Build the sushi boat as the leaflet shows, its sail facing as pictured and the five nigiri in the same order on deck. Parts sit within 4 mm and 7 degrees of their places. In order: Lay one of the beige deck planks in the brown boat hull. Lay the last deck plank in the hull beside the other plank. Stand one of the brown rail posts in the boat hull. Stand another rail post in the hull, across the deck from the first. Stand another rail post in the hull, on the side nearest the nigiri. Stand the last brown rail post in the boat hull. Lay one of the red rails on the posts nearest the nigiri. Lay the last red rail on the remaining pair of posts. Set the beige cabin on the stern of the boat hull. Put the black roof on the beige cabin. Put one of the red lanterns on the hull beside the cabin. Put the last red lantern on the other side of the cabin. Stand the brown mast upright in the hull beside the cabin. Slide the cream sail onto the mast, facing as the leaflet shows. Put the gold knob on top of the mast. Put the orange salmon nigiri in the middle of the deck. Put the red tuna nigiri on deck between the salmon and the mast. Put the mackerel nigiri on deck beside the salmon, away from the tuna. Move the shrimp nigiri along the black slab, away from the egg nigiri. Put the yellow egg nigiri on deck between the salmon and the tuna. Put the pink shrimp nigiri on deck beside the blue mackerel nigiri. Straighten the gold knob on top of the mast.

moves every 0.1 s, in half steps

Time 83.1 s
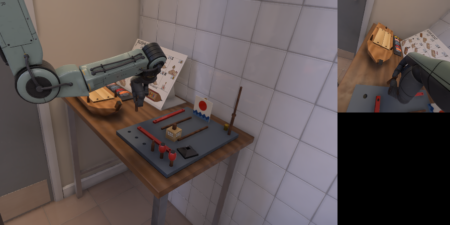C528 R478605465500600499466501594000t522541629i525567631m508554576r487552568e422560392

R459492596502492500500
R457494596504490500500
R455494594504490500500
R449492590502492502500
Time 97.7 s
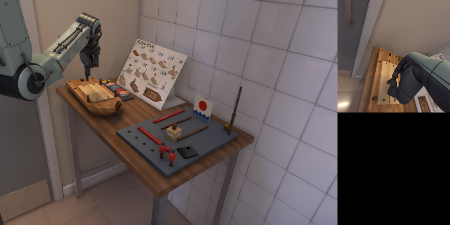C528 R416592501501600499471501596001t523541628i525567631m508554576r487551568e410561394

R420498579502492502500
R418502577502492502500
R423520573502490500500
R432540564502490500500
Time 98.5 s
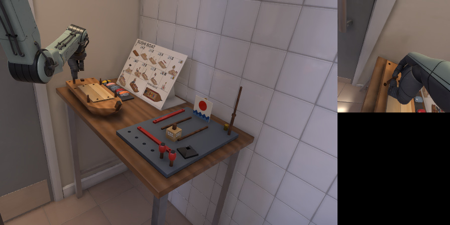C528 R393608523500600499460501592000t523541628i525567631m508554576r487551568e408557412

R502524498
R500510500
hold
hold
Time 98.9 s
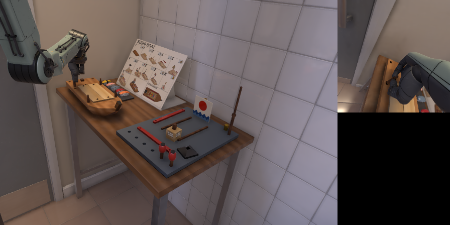C528 R393611523500600500460500592000t523541628i525567631m508554576r487551568e408557411

hold
R500502498508500501500
R500504498514500501500
R500506498510500503500
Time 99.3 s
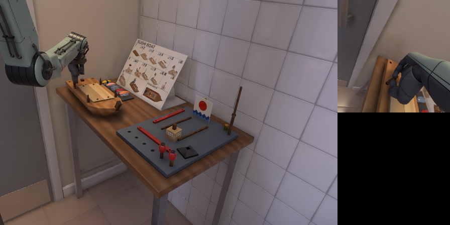C528 R393612523499600506460494591000t523541628i525567631m508554576r487551568e408558408

R500506500
R500510500
R500512500
R500514500
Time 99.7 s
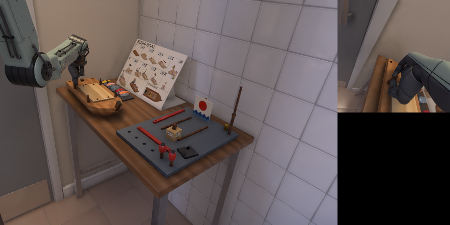C528 R393614523499600506460494591000t523541628i525567631m508554576r487551568e408558408

R500518500
R500516500
R500510500
R500508500
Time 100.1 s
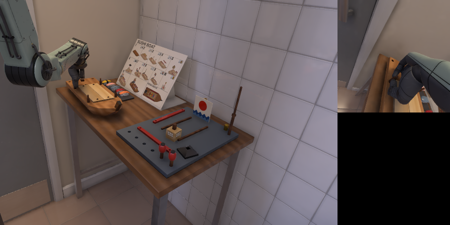C528 R393617523498600506460494591000t523541628i525567631m508554576r487551568e408558408

R500506500
R500504498
hold
hold
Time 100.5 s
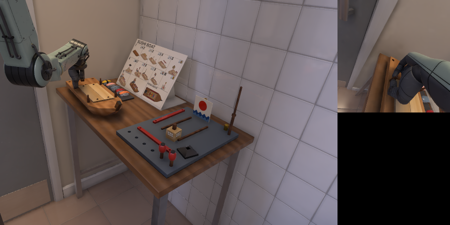C528 R393618523499600506460494591000t523541628i525567631m508554576r487551568e408558408

hold
Rt501502499i500498499
Rt499500500i500499500
Rt500499500i500501500
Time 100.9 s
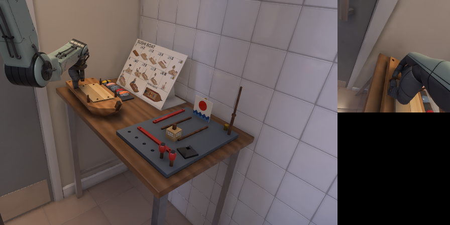C528 R393618523499600506460494591002t522540628i525567631m508554576r487551568e408558408

Rt500499500
Rt500499500i500501500
Rt500499500i500501500
Rt500495500i499506500m500500501r500500501
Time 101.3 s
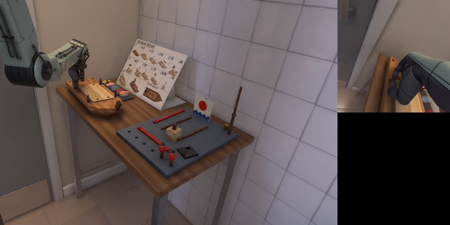C528 R393618523499600506460494591004t522538628i525569631m508554576r487551568e408558408

Ri499508499m500499506r500498506
Rt500497500m500500507r500499506
Rt500500501i499502500m500500507r500499507
Rt500502500m500500507r500499506
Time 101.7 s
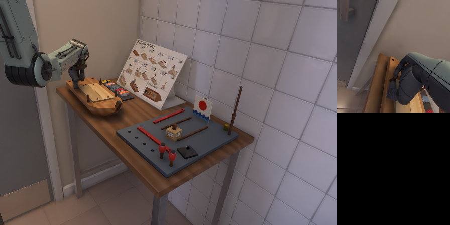C528 R393618523499600506460494591011t522535629i523576631m508553584r487549576e408558408

Rm500499506r500499505
R500490500t500501500
R500472500
R500456500t500499500i500501500
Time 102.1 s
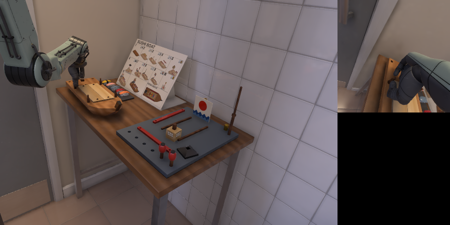C528 R393614523499600507460493591009t522536629i523576631m508552589r487548579e408558408

R500448500500502500500
R511440493500510500500
R528432477498520500500
R550444459498524500500
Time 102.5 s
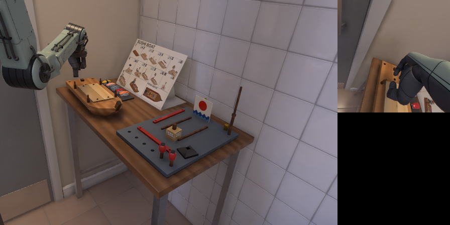C528 R397600519499600507470493595010t522535628i523577631m508552589r487548579e408559405

R572470443498524500500
R583490432498524500500
R587498430498524500500
R587500432498522498500
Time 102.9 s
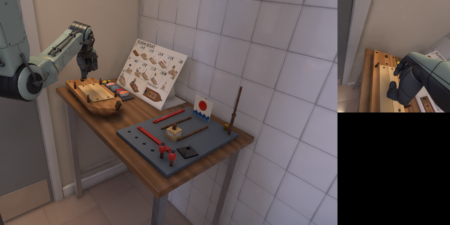C528 R415597504500600506488494599010t522535628i523577631m508552589r487548579e409561391

R587500430496522498500
R587500430496524500500
R587500430498524500500
R587498430498522498500
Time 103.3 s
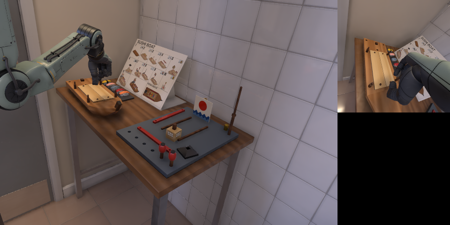C528 R434597489501600505505495600010t522535628i523577631m508552589r487548579e406561380

R587498430496522498500
R587498430496524500500
R587500430498524500500
R589498430498524498500
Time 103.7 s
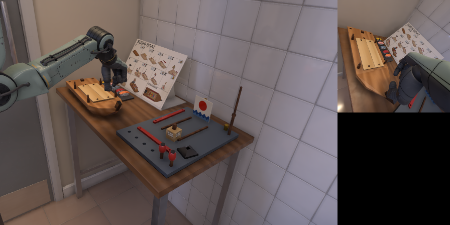C528 R454596473501600504523496597010t522535628i523577631m508552589r487548579e401561374

R589500430496524498500
R587498430496522500500
R587498430496522500500
R589498430498524498500
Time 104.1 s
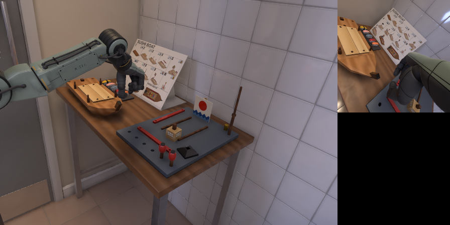C528 R473595457501600503540497592010t522535628i523577631m508552589r487548579e399561376

R589498432498524498500
R589502430496524500500
R587512430496526500500
R578534439496528500500
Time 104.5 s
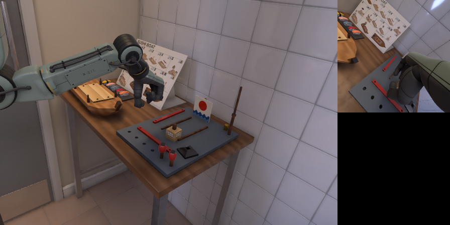C528 R492597442501600502557498582010t522535628i523577631m508552589r487548579e401561380

R561562454498528500500
R539582470498528500500
R517592486498524498500
R504582498498516498500
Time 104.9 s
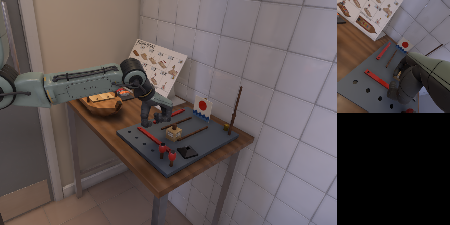C528 R499615436500600501571500570010t522535628i523577631m508552589r487548579e401561380

R498562500498508498500
R500536500498504498500
R500516500
hold
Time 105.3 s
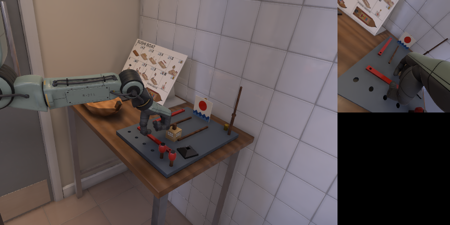C528 R499621436500600500573500568010t522535628i523577631m508552589r487548579e400561380

hold
hold
R500510500
R500522500
R500526500
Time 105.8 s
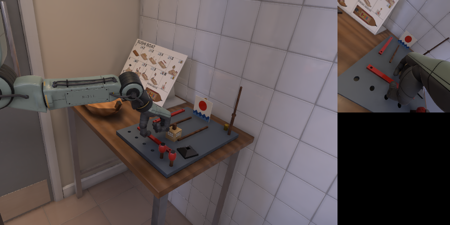C528 R499624436501600500573500568010t522535628i523577631m508552589r487548579e400561380

R500524500
R500520500
R500516500
R500512500
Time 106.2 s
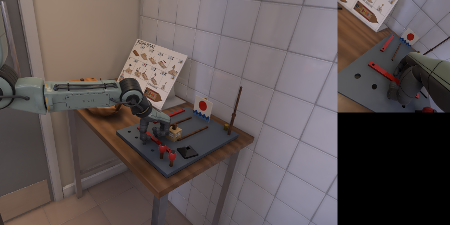C528 R499629436501600500573500568010t522535628i523577631m508552589r487548579e401561380

R500506500
hold
Rt500502500i500498500
Rt500505500i500495500
hold
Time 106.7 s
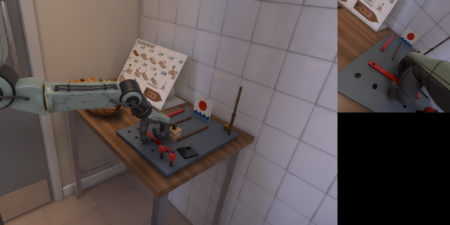C528 R499629436501600500573500568007t522538628i524575630m508552589r487548579e401561380

Ri500495500
R500502500i500495500
Rt500497500i500500501
Rt500499499i500499499m500500499r500500499
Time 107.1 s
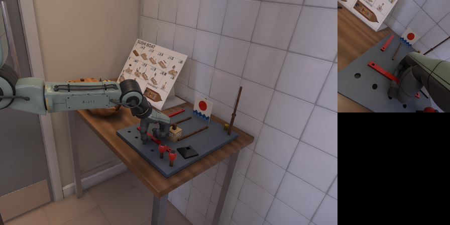C528 R499629436501600500573500568004t522539629i524571631m508552589r487548579e401561380

Rt501502498i501498498m500500496r500500496
hold
Rt500504499i500496499m500500496r500500496
Rm500500496r500500497
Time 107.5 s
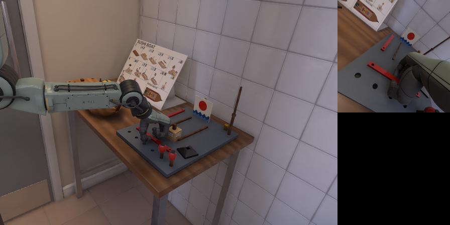C528 R499629436501600500573500568003t522539628i525570629m508552585r487548575e401561380

Rm500500496r500500497
Rm500500496r500501497
R500498500t501504499i501496499m500500496r500501497
R500480500m500500496r500501497
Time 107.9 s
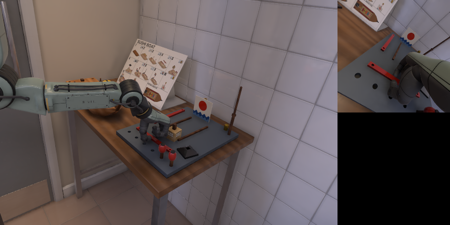C528 R499629436501600500573500568002t522540628i524569630m508552579r487549571e401561380

R498460504
R492440521502502500500m500501498r500501498
R482432544
R473448570500502500500
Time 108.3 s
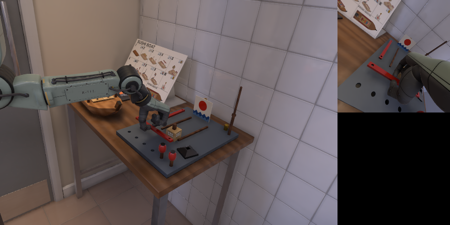C528 R496617441501600501574499568003t522540628i525569630m508553576r487550568e400561379

R465470589i500496498m500501499r500502499
R462480599500502500500
R460482599
R460482599502502498500
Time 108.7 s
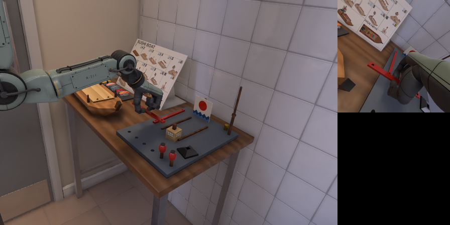C528 R488612462501600500575499566003t522540628i524569630m508554575r487552567e405561381

R459482596
R453480596502502500500
R449480594
R445482589502502500500
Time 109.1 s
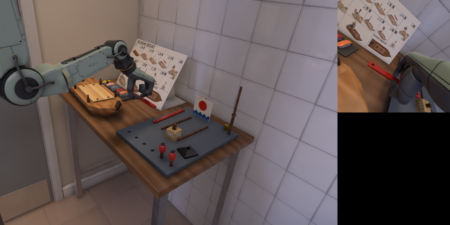C528 R478607484502600500576498565003t522540628i524569630m508554575r487552567e411561389

R441482587502502500500
R434478582502502500500
R428478577
R425480573502502500500
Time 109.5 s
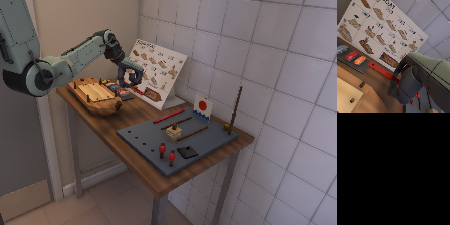C528 R464603503503600501577497563003t522540628i524569630m508554575r487552567e413560399

R421478569
R418478562500502500500
R416480560
R414484560
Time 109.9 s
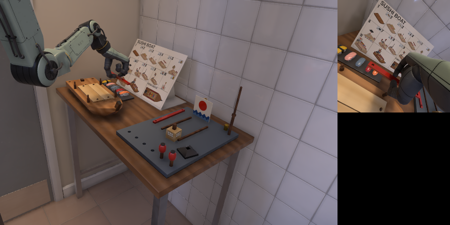C528 R446598518504600501578496562003t522540628i524569630m508554575r487552567e411557411

R418492558502502502500
R440524542502504500500
R468556523
R487558509
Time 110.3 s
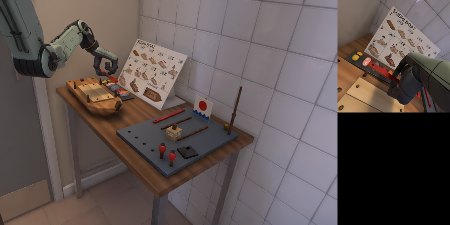C528 R432604527504600501580496560003t522540628i524569630m508554575r487552567e408555419

R498540502
R502520498
R502506498
hold
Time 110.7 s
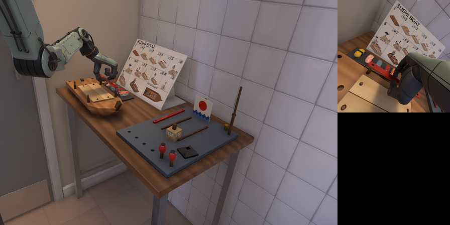C528 R432609528504600502580496561003t522540628i524569630m508554575r487552567e407555419

R500500500
hold
hold
R502506500498500502500
R502512500498500504500
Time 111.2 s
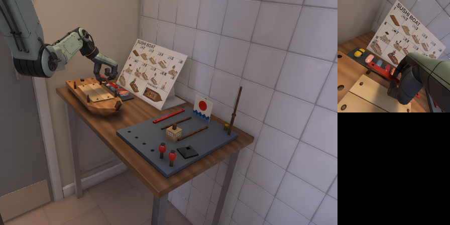C528 R432610528503600501580497561003t522540628i524569630m508554575r487552567e408555419

R502512500
R502508500500500502500
R500508498
R500508498
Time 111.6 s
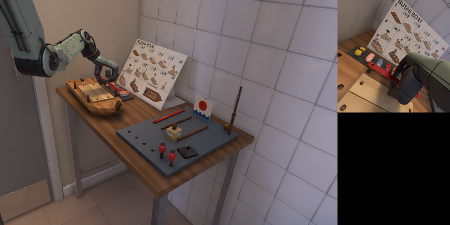C528 R432612528502600501580498561003t522540628i524569630m508554575r487552567e408555419

R500512498
R500514500
R500512500
R500506500
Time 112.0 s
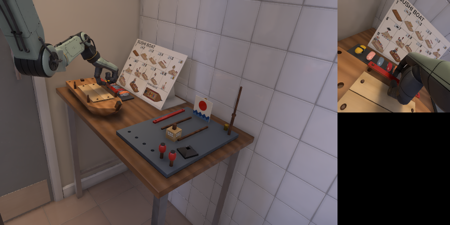C528 R432615527502600501580498561003t522540628i524569630m508554575r487552567e408555419

R500506500
R500506500
hold
hold
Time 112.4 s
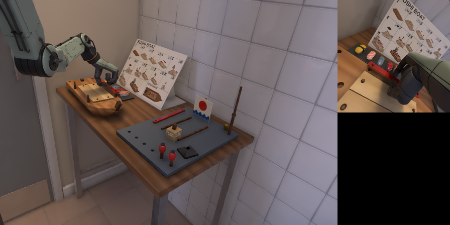C528 R432616528502600501580498561003t522540628i524569630m508554575r487552567e408555419

Rt500503499
Rt500501500i500499500
Rt500499500i500501500
hold
Rt500499500i500501500
Rt500499500i500501500
Rt500497500i499503500
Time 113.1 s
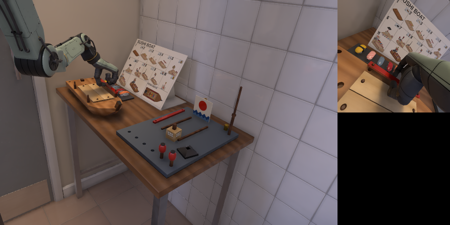C528 R432616528502600501580498561006t522538628i524571631m508554575r487552567e408555419

Rt500496500i499503500
Rt500498500i499504500m500499503r500499503
Rt500501500i500503500m500499507r500498506
Rm500500508r500499506
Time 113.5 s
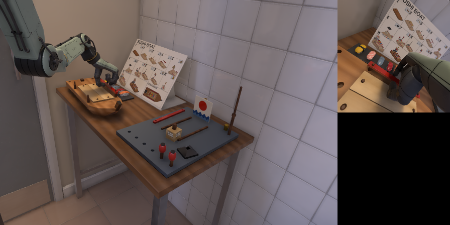C528 R432616527502600501580498561010t522535628i524575631m508553579r487551570e408555419

Rm500500507r500499506
R500496500m500500506r500499506
R500482500m500499505r500498505
R500464498500502500500t500499501i499501500
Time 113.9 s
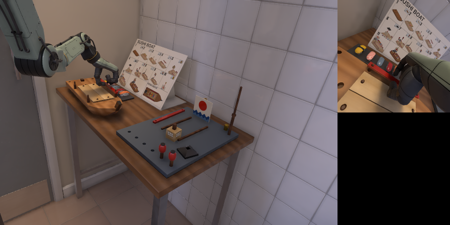C528 R432614528502600501580498561009t522536628i524576631m508553588r487549578e408555419

R502444498500512500500m500500502
R509434495500522500500i500501500
R532448485500530500500
R559472472498536500500
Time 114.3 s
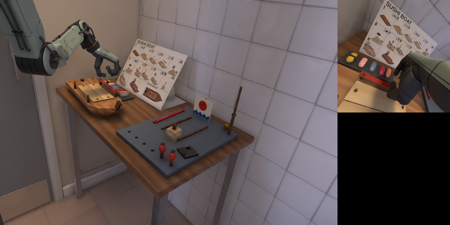C528 R435602526502600501588498548011t522535629i523577631m508553589r487548579e408554421

R580490459498538502500
R593502455500538500500
R595508453500536500500
R593510451498536500500
